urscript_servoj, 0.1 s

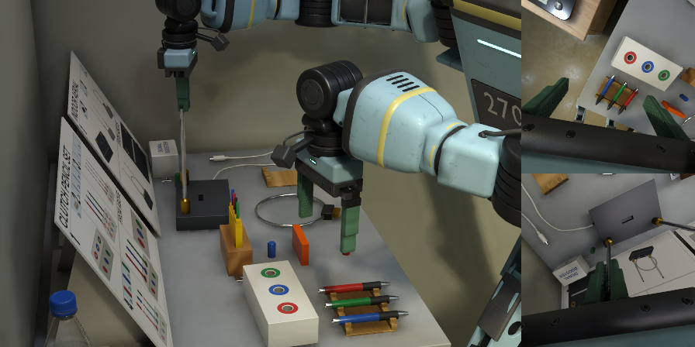R joints 89 73 -61 79 83 -98 -144, 472 -565 210, -2 0 -100, 52 85 0, 7. L joints 104 14 -81 90 -96 98 -105, 485 19 211, 0 0 -100, 0 -100 0, 110. Torso joints 456. Base. Camera 1068 978 795, -41 -82 -41, -89 45 0
servoj([1.5583, 1.2669, -1.0604, 1.3850, 1.4407, -1.7173, -2.5118]) # right
rq_move(238) # right
servoj([1.8161, 0.2476, -1.4066, 1.5650, -1.6815, 1.7061, -1.8404]) # left
rq_move(0) # left
set_torso([0.456])
set_base([0.000, 0.000, 0.0000])

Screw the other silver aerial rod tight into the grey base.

servoj([1.5875, 1.2704, -1.0977, 1.3836, 1.4460, -1.7116, -1.9981]) # right
rq_move(244) # right
servoj([1.8185, 0.2469, -1.4056, 1.5661, -1.6809, 1.7078, -1.8386]) # left
set_base([0.000, 0.000, 0.0003])
